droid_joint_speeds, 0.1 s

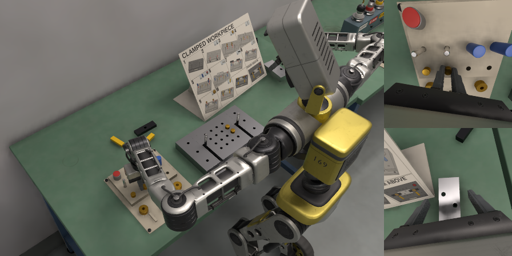R joints 100 91 -113 114 -111 51 31, 432 -428 56, 50 -1 -87, -2 -100 0, 93. L joints 76 85 -86 107 86 -80 2, 364 430 37, 0 0 -100, -34 -94 0, 17. Torso joints 410. Base. Camera -303 875 1185, 48 -48 -74, -71 -71 1

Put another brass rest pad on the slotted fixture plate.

[0.00, 0.00, 0.00, 0.00, 0.00, 0.00, 0.00, 0.16, 0.15, 0.05, 0.20, 0.06, 0.12, -0.33, -0.01, 1.00, 0.000, 0.000, 0.000, 0.00]
